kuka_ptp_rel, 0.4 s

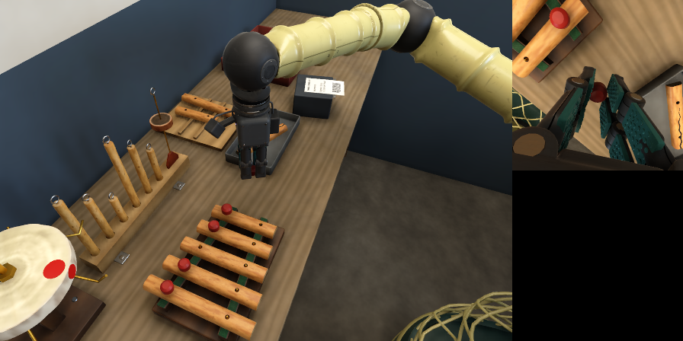R joints 105 41 89 96 102 97 35, 770 -161 119, 0 1 -100, 35 -94 -1, 18. Torso joints 403. Base. Camera 667 278 592, 14 -66 -73, -98 -21 0

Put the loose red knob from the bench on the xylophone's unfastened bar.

PTP_REL {A1 -0.77, A2 -4.85, A3 1.61, A4 -3.75, A5 -0.29, A6 1.26, A7 -14.43}
GRIP(0.0)
